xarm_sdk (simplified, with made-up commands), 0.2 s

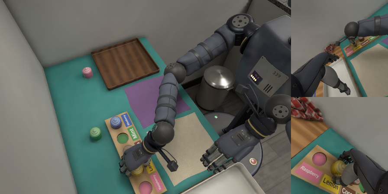R 689 22 39, 0 1 -100, 100 -4 0, 56, tips 15 11 124, 22 82 126, 4 82 125, -13 83 122, -27 85 109. L 456 142 219, 0 0 -100, -100 0 0, 96, tips 15 12 123, 21 -106 124, 4 -106 125, -13 -107 122, -28 -104 102. Base. Camera 768 231 837, -27 -50 -82, -88 47 0
right.set_servo_cartesian([688.6, 22.0, 39.3, -180.0, -0.3, 87.8])
right.set_gripper_position(496)
right.move_thumb(15.1, 10.9, 124.4)
right.move_index(21.5, 82.0, 125.7)
right.move_middle(3.8, 81.9, 125.1)
right.move_ring(-12.7, 82.7, 121.9)
right.move_little(-27.4, 85.3, 109.3)
left.set_servo_cartesian([456.2, 142.3, 218.7, 180.0, 0.0, -90.0])
left.set_gripper_position(850)
left.move_thumb(15.1, 12.0, 123.1)
left.move_index(21.1, -105.7, 124.2)
left.move_middle(4.0, -106.2, 125.3)
left.move_ring(-12.5, -106.9, 121.6)
left.move_little(-28.1, -104.4, 102.2)
base.move(0.0, 0.0, 0.0)

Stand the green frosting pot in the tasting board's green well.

right.set_servo_cartesian([688.3, 21.2, 68.1, -180.0, -0.3, 87.8])
right.set_gripper_position(500)
right.move_thumb(15.3, 10.2, 124.4)
right.move_index(21.4, 82.9, 125.8)
right.move_middle(3.8, 82.0, 125.1)
right.move_ring(-12.6, 83.0, 121.9)
right.move_little(-27.3, 85.3, 109.3)
left.set_servo_cartesian([456.2, 142.2, 218.7, 180.0, 0.0, -90.0])
